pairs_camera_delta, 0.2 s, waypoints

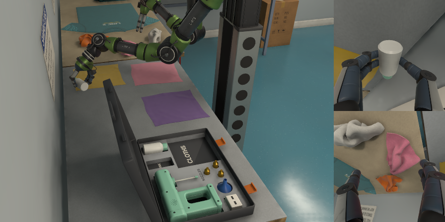R -155 -543 2065, -24 65 72, -15 71 -69, 126, tips 0 -75 146, 12 74 147, -12 74 147. L -425 -135 1650, -29 77 57, -72 21 -66, 38, tips 0 27 145, 12 -28 147, -12 -28 146. Base. Camera 884, 0 -83 -56

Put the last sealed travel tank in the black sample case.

R: position x=+0 y=+0 z=+0 | L: position x=+9 y=+5 z=-8 rotation rx=+0.2 ry=-0.8 rz=-0.9 grip=-15 thumb thumb_x=+0 thumb_y=-16 thumb_z=-5 index index_x=+0 index_y=+14 index_z=-4 middle middle_x=+0 middle_y=+13 middle_z=-3
